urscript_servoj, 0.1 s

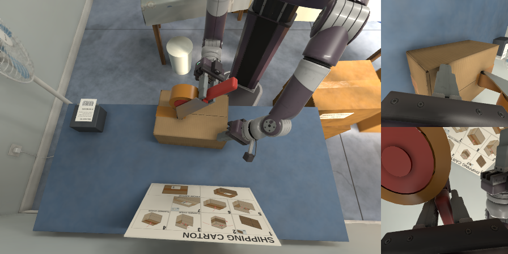R joints -14 55 43 76 -9 -85 -36, 599 -15 311, 92 40 1, -31 74 -60, 28. L joints 2 95 -7 48 55 44 151, 642 79 153, 23 -56 -80, 15 -79 60, 0. Torso joints 917. Base. Camera 869 91 825, -29 -19 -94, -50 87 -2
servoj([-0.2483, 0.9649, 0.7465, 1.3281, -0.1621, -1.4827, -0.6291]) # right
rq_move(179) # right
servoj([0.0286, 1.6511, -0.1234, 0.8425, 0.9531, 0.7713, 2.6275]) # left
rq_move(255) # left
set_torso([0.917])
set_base([0.000, 0.000, 0.0000])

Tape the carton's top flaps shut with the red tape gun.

servoj([-0.3500, 0.9896, 0.7535, 1.3096, -0.0694, -1.4925, -0.6977]) # right
rq_move(254) # right
servoj([0.0249, 1.6703, -0.1265, 0.8223, 0.9437, 0.7629, 2.6334]) # left
set_base([0.000, 0.000, 0.0001])
